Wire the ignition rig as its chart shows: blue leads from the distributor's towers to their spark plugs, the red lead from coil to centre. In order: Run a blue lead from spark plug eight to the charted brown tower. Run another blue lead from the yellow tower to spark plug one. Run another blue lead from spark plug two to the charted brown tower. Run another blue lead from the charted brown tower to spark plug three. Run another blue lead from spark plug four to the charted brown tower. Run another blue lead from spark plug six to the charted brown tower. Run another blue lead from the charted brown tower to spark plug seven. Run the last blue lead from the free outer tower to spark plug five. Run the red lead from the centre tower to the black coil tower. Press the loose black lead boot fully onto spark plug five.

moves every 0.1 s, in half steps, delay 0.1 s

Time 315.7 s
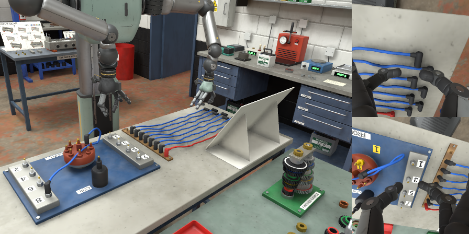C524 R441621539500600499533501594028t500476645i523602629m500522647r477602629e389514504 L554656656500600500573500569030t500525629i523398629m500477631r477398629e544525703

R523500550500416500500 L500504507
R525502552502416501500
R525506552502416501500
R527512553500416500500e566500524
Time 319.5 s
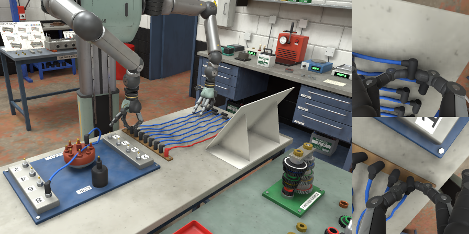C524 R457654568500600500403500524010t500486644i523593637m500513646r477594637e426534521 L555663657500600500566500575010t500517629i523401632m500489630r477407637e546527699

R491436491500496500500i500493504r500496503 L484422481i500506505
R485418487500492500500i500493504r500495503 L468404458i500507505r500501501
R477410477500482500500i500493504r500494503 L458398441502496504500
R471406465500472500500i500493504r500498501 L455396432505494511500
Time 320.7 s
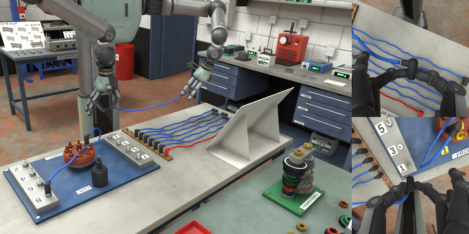C524 R432620536500600500412500452010t500486644i523578645m500513646r477581643e376508503 L525623609456589511540509591009t500517629i523418644m500490631r477411640e557526665

R432492416500454500500e383518504 L432498394515476542500
R434492417498460499500e394514512 L432498394513476541500
R438500425497470500500e422510514 L432498394512478538500
R447506433499478502500e438514513 L432498394512478535500e474558404
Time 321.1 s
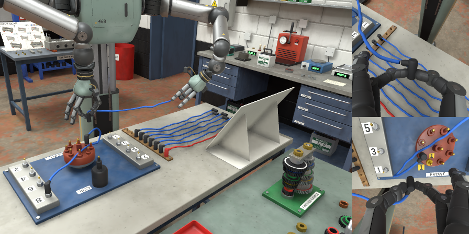C524 R418618517501600500432501427010t500486644i523578645m500513646r477579645e353510505 L509623585429570510521507598009t500517629i523418644m500490631r477411640e555535641

R467518457500486500500e463528508 L435498398511480530500e468556417
R485532482e490530500 L435500401509482526500e464548419
R497526498e509518497 L450498421506488519500
Re507506497 L463498448504492512500
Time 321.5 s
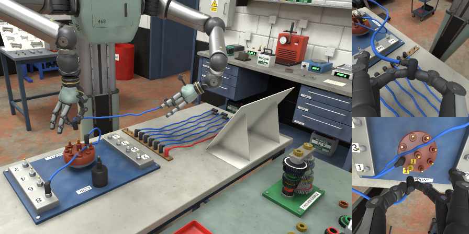C524 R411624509500600501438501421010t500486644i523578645m500513646r477578645e347515506 L495622562415552505507501600009t500517629i523418644m500490631r477411640e547545624

L479498473
L493498495499498502500
hold
hold
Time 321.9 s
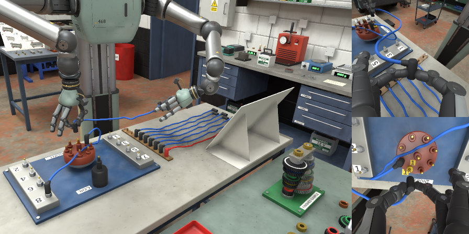C524 R411624509501600500438500421010t500486644i523578645m500513646r477578645e347515506 L491622557413549504504500600009t500517629i523418644m500490631r477411640e546546621

hold
hold
hold
R501498506 L501498506
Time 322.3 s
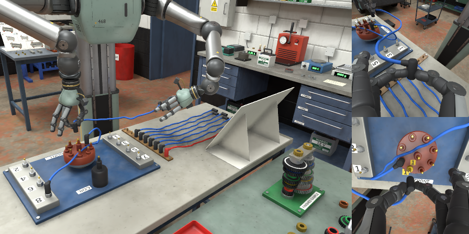C524 R411624509500600500438500421010t500486644i523578645m500513646r477578645e347515506 L491622557413549503504500600009t500517628i523418644m500490631r477411640e546546621

hold
L500498503
hold
hold
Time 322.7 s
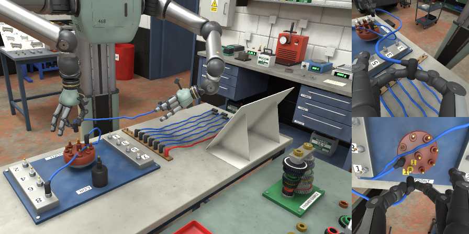C524 R412624509500600500438500421010t500486644i523578645m500513646r477578645e348515506 L492622557413549503504500600009t500517628i523418644m500490631r477411640e546546621

hold
hold
R507514497501500506500
R515528493504500512500
R513534495
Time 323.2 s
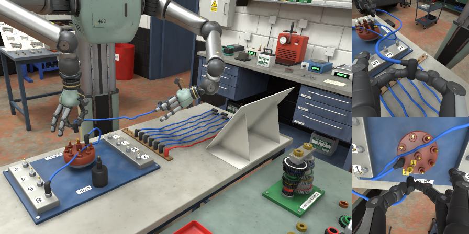C524 R412626509498600501438499421010t500486644i523578645m500513646r477578645e354517504 L491622557413549503504500600009t500517628i523418644m500490631r477411640e546546621

R508532496502500504500
R500530500 L498498503
R498528503
R498528503498500499500 Lt500490496m500517488
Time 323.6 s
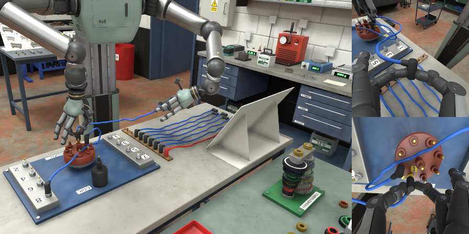C524 R414633507494600503438498422010t500486644i523578645m500514646r477578645e358520503 L492622557413549503504500600009t500517628i523418644m500490631r477411640e546546622

R498530503
R498526503
hold
hold
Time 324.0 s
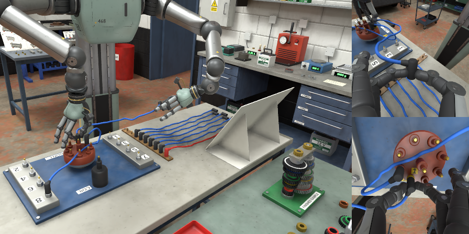C524 R414636508494600502438498422009t500487643i523578645m500514645r477578645e358521503 L491622558413549503504500600009t500517629i523418644m500490631r477411640e546546621

R497514500
R497502500
R497488500
R499488502
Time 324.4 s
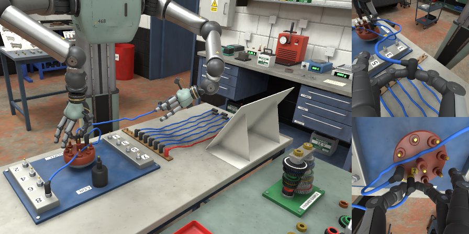C524 R414636508494600502438498422010t500487643i523578645m500514645r477578645e358521503 L491622557413549503504500600009t500517629i523418644m500490631r477411640e546546621

hold
hold
hold
hold
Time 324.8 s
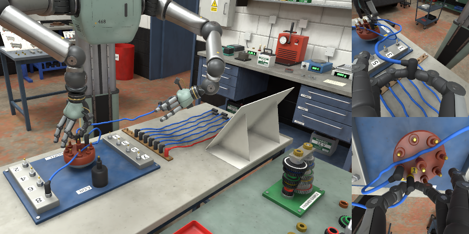C524 R414635508494600502438498422010t500486644i523578645m500514646r477578645e357521503 L491622557413549503504500600009t500517629i523418644m500490631r477411640e546546622

R502494501t500517492m500474487
R502496501t500505498m500492497
Rt500499500m500501500
R500492503
R500470503t500499500
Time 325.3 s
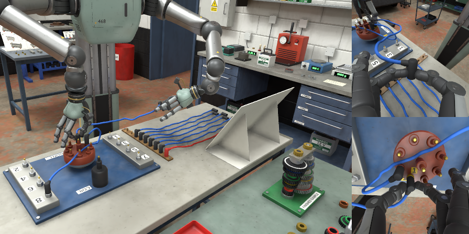C524 R414635508495600502438498422014t500484644i523578645m500516647r477578645e357521503 L491622557413549503504500600009t500517629i523418644m500490631r477411640e546546622

R504442505500502500500m500500499
R514412515499516502500t500497500i500502499m500502500r500502499e502454501
R529392528499532502500t500493500i500513493m500506500r500512494
R552400544497546500500t500493500i500515491m500506500r500514492
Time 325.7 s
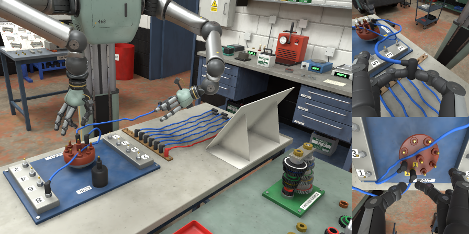C524 R418617510495600502429498430018t500482644i523581644m500518646r477581643e356512504 L491622557413549503504500600009t500517629i523418644m500490631r477411640e546546622

R572422560498558499500i500515491m500505500r500514492e570448498
R591448573500568490500t500496501i500512491r500513491e573458497
R599472579500574478500i500510492r500510492e560492498
R599484581505576469500i500505496r500507494
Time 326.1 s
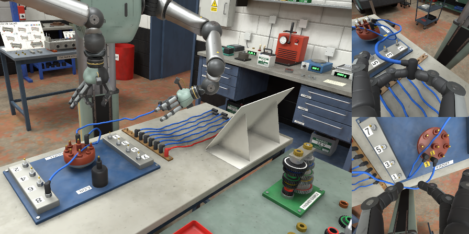C524 R437605524504600501404504471028t500477645i523597634m500522646r477598633e369505503 L492622557413548503504500600009t500517629i523418644m500490631r477411640e546546621

R599484581508576464500t500499500i500507494
R596486579512574462500i500504496r500503498
R598486580516568460500i500503497
R600490580519562462500i500501499
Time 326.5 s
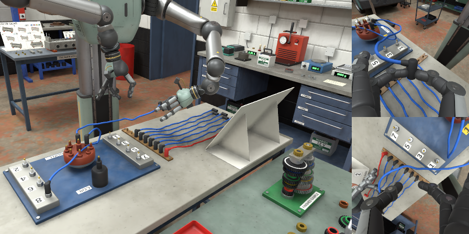C524 R460602542532595499409531527029t500476645i523602630m500522646r477603629e380511503 L491622557413549503504500600009t500517629i523418644m500490631r477411640e546546621

R596498572520552468500
R590516560517538475500
R578534542511524484500
R559538527
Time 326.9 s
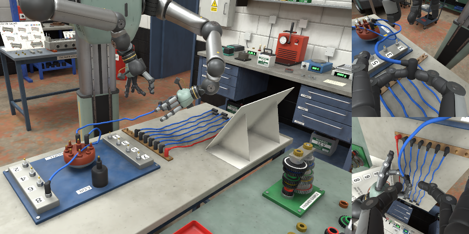C524 R480605554548588498428541556029t500476645i523603629m500522646r477603629e396521505 L492622557413549503504500600009t500517629i523418644m500490631r477411640e546546621

R539532517501502496500
R520518509
hold
R496500499500500500500
